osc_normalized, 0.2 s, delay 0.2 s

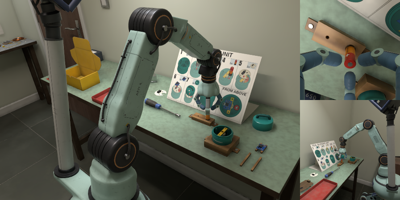R 461 -22 64, 0 1 -100, 1 -100 -1, 27, tips 0 -22 133, 19 11 133, -19 11 132. Base. Camera -364 -526 687, 60 63 -50, 68 -73 -10

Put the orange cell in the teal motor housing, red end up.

[0.000, 0.000, -0.013, 0.000, 0.000, 0.000, 0.62, 0.000, 0.000, 0.000, 0.000, 0.000, 0.000, 0.000, 0.000, 0.000, 0.000, 0.000, 0.000]
